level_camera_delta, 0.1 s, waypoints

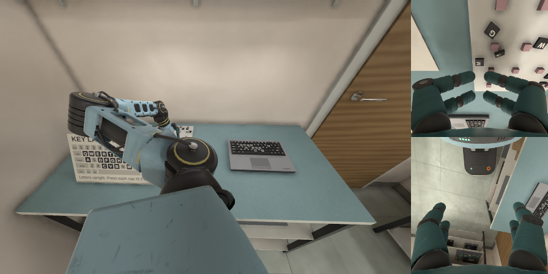R 230 140 -41, 0 100 0, -22 0 98, 112, tips 19 -66 131, 19 66 131, -19 66 131, -19 -66 131. L -165 541 547, 28 96 -1, 3 0 100, 12, tips 19 14 109, 19 -14 109, -19 -14 109, -19 14 109. Base. Head 77 42. Camera 1375, 0 68 74, 100 0 0

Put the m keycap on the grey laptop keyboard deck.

R501500500 L499502500500501501499i500500500m500500500r500500499 B500500500 E495499
